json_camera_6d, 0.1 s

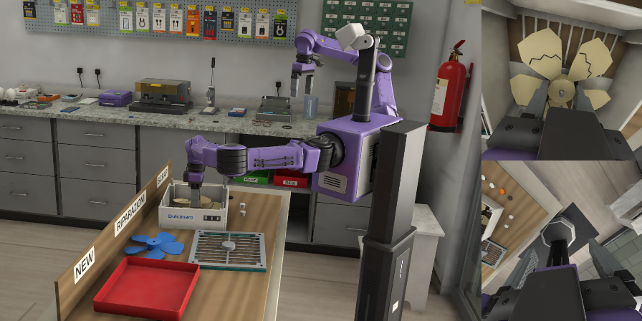R 251 -282 2012, -5 95 31, 66 -20 73, 94. L -169 152 1826, -5 95 30, 2 -30 95, 47. Base. Camera 787, 5 -95 -31
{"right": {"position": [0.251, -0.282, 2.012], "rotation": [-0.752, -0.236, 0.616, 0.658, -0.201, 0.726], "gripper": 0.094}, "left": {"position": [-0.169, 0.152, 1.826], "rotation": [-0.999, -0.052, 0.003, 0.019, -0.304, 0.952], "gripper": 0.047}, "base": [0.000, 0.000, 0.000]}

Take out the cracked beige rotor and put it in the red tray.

{"right": {"position": [0.251, -0.282, 2.012], "rotation": [-0.752, -0.237, 0.616, 0.658, -0.200, 0.726], "gripper": 0.094}, "left": {"position": [-0.167, 0.115, 1.813], "rotation": [-0.999, -0.054, 0.002, 0.018, -0.304, 0.952], "gripper": 0.037}, "base": [0.000, 0.000, 0.000]}
